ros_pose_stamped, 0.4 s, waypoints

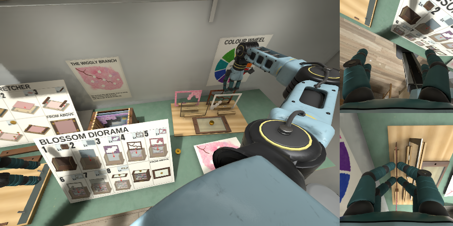R 362 -660 940, 0 0 -100, -85 53 0, 2, tips 19 -9 131, 19 9 131, -19 9 131, -19 -8 131. L 338 216 1125, 0 0 -100, 0 -100 0, 112, tips 19 66 131, 19 -66 131, -19 -66 131, -19 66 131. Base. Head -36 51. Camera 114 -47 1402, 51 -38 -78, -59 -80 0
right_pose: {position: {x: 0.3622, y: -0.6596, z: 0.9399}, orientation: {x: -0.484, y: 0.875, z: -0.002, w: 0.001}}
right_gripper: {position: 0.0015}
right_thumb: {thumb_x: 0.0186, thumb_y: -0.0092, thumb_z: 0.1307}
right_index: {index_x: 0.0186, index_y: 0.0086, index_z: 0.1311}
right_middle: {middle_x: -0.0186, middle_y: 0.0094, middle_z: 0.1308}
right_ring: {ring_x: -0.0186, ring_y: -0.0077, ring_z: 0.1314}
left_pose: {position: {x: 0.3381, y: 0.2156, z: 1.1253}, orientation: {x: -1.000, y: 0.000, z: 0.001, w: 0.000}}
left_gripper: {position: 0.1117}
left_thumb: {thumb_x: 0.0186, thumb_y: 0.0661, thumb_z: 0.1310}
left_index: {index_x: 0.0186, index_y: -0.0661, index_z: 0.1310}
left_middle: {middle_x: -0.0186, middle_y: -0.0661, middle_z: 0.1310}
left_ring: {ring_x: -0.0186, ring_y: 0.0661, ring_z: 0.1310}
base: {forward: 0.0000, left: 0.0000, turn_left: 0.000}
head: {pan: -0.635, tilt: 0.885}

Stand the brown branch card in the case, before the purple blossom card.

right_pose: {position: {x: 0.3623, y: -0.6599, z: 0.9462}, orientation: {x: -0.484, y: 0.875, z: -0.002, w: 0.001}}
right_gripper: {position: 0.0000}
right_thumb: {thumb_x: 0.0186, thumb_y: 0.0125, thumb_z: 0.1192}
right_index: {index_x: 0.0186, index_y: -0.0246, index_z: 0.1099}
right_middle: {middle_x: -0.0186, middle_y: -0.0225, middle_z: 0.1106}
right_ring: {ring_x: -0.0186, ring_y: 0.0256, ring_z: 0.1099}
left_pose: {position: {x: 0.3380, y: 0.2154, z: 1.1253}, orientation: {x: -1.000, y: 0.000, z: 0.000, w: 0.000}}
base: {forward: 0.0000, left: -0.0001, turn_left: 0.000}
